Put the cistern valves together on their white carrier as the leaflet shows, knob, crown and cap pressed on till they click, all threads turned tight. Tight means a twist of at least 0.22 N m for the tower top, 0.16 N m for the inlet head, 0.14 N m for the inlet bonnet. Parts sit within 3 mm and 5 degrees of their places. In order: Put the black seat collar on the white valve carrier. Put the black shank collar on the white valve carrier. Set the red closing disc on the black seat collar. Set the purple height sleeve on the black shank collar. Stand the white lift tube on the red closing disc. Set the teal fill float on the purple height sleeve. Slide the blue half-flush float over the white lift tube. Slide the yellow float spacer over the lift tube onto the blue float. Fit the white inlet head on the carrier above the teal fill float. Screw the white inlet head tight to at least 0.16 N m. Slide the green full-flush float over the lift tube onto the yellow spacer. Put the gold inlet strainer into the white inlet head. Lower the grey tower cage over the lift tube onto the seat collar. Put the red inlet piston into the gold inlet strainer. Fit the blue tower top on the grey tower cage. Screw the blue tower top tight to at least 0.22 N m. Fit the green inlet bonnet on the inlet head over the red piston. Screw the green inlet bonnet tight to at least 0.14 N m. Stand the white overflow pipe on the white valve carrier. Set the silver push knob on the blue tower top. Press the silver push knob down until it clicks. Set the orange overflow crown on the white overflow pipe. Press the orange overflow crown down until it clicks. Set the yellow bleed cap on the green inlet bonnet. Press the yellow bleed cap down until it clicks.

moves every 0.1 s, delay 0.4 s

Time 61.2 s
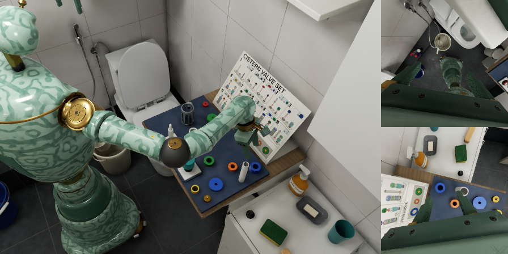C552 R555742405529594480446499416058e485686370 L363685558500600501586500449110e297645529

R501532499498507497500
R500520499
R499509499
R499503500500500500500
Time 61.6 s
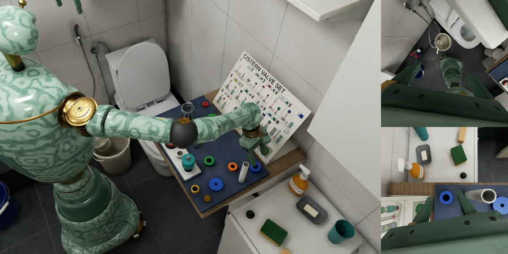C552 R565758404530589465426499433058e490685386 L363685558500600501586500449110e297645529

hold
hold
R500509500
R500518500
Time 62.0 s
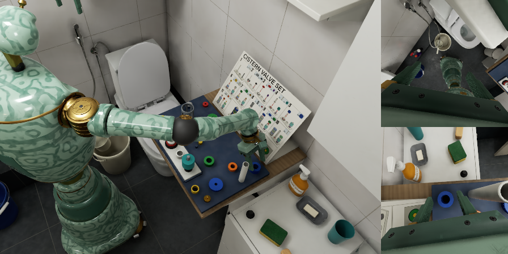C552 R565766404530588463423499436058e491688392 L363685558500600501586500449110e297644529

R499519500
R499514500
R500507500
R500502499
